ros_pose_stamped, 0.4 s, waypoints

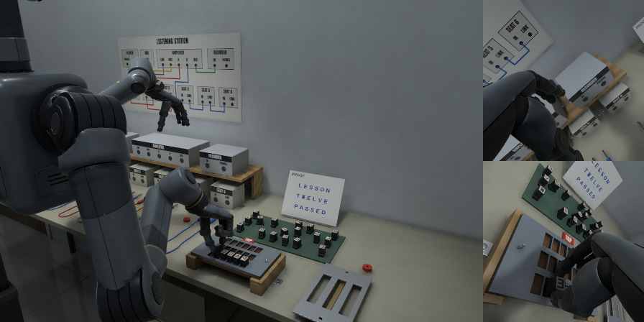R 398 -200 84, -12 -22 -97, 97 -22 -7, 6, tips 17 29 123, 25 61 125, 6 44 67, -13 41 60. L 583 168 345, 0 0 -100, -100 0 0, 96, tips 17 13 122, 29 -106 123, 6 -107 125, -18 -107 121. Base. Camera -225 -776 607, 75 59 -31, 61 -79 -1
right_pose: {position: {x: 0.3980, y: -0.1996, z: 0.0836}, orientation: {x: 0.773, y: 0.621, z: -0.116, w: 0.049}}
right_gripper: {position: 0.0064}
right_thumb: {thumb_x: 0.0166, thumb_y: 0.0295, thumb_z: 0.1232}
right_index: {index_x: 0.0248, index_y: 0.0610, index_z: 0.1248}
right_middle: {middle_x: 0.0056, middle_y: 0.0438, middle_z: 0.0672}
right_ring: {ring_x: -0.0133, ring_y: 0.0411, ring_z: 0.0603}
left_pose: {position: {x: 0.5831, y: 0.1683, z: 0.3453}, orientation: {x: 0.707, y: -0.707, z: 0.000, w: 0.000}}
left_gripper: {position: 0.0960}
left_thumb: {thumb_x: 0.0169, thumb_y: 0.0127, thumb_z: 0.1220}
left_index: {index_x: 0.0291, index_y: -0.1060, index_z: 0.1235}
left_middle: {middle_x: 0.0056, middle_y: -0.1069, middle_z: 0.1246}
left_ring: {ring_x: -0.0180, ring_y: -0.1070, ring_z: 0.1210}
base: {forward: 0.0000, left: 0.0000, turn_left: 0.000}

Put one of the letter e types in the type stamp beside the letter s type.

right_pose: {position: {x: 0.4002, y: -0.1968, z: 0.0786}, orientation: {x: 0.774, y: 0.622, z: -0.108, w: 0.052}}
right_gripper: {position: 0.0000}
right_thumb: {thumb_x: 0.0175, thumb_y: 0.0342, thumb_z: 0.1228}
right_index: {index_x: 0.0248, index_y: 0.0560, index_z: 0.1235}
right_middle: {middle_x: 0.0056, middle_y: 0.0439, middle_z: 0.0671}
right_ring: {ring_x: -0.0132, ring_y: 0.0412, ring_z: 0.0603}
left_pose: {position: {x: 0.5830, y: 0.1683, z: 0.3453}, orientation: {x: 0.708, y: -0.707, z: 0.000, w: 0.000}}
